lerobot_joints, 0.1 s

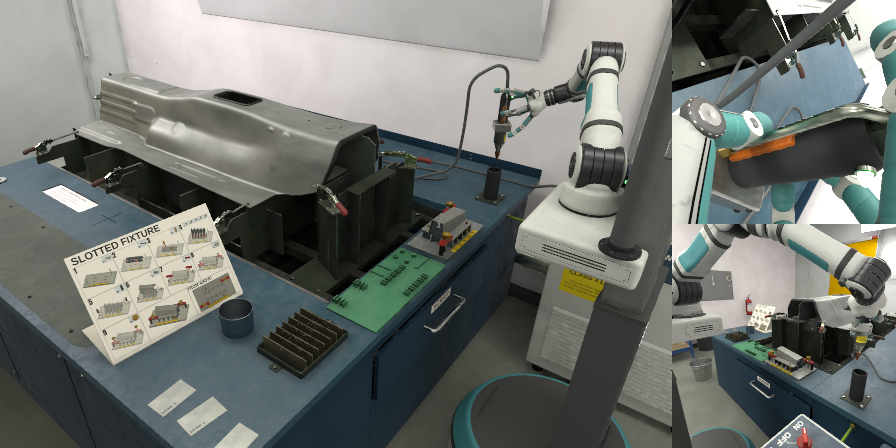R joints 69 49 73 71 74 -27, 520 -547 380, 87 26 -42, 28 -96 -1, 40, tips 0 -27 145, 89 -29 145, 17 22 146, -17 23 145, -89 -29 145. Torso joints 744. Base. Camera -166 1357 996, 54 -68 -50, -78 -62 0
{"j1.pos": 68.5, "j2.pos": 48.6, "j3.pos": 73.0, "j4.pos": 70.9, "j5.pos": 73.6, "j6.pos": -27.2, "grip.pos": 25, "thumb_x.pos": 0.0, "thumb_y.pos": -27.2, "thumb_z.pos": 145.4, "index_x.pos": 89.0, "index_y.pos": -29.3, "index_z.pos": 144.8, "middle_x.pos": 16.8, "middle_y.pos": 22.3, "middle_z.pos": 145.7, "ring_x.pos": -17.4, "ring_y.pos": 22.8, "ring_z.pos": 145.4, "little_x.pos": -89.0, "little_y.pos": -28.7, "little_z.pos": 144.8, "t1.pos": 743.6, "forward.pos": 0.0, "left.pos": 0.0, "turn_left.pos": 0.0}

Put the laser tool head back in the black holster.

{"j1.pos": 68.8, "j2.pos": 51.7, "j3.pos": 70.4, "j4.pos": 71.6, "j5.pos": 73.7, "j6.pos": -28.0, "grip.pos": 16, "thumb_x.pos": -1.0, "thumb_y.pos": 2.7, "thumb_z.pos": 126.1, "index_x.pos": 89.0, "index_y.pos": -29.4, "index_z.pos": 144.7, "middle_x.pos": 10.4, "middle_y.pos": -2.6, "middle_z.pos": 132.6, "ring_x.pos": -7.9, "ring_y.pos": 0.5, "ring_z.pos": 133.4, "little_x.pos": -88.9, "little_y.pos": -28.6, "little_z.pos": 144.9, "t1.pos": 743.9, "forward.pos": -0.1, "left.pos": 0.1, "turn_left.pos": 0.0}
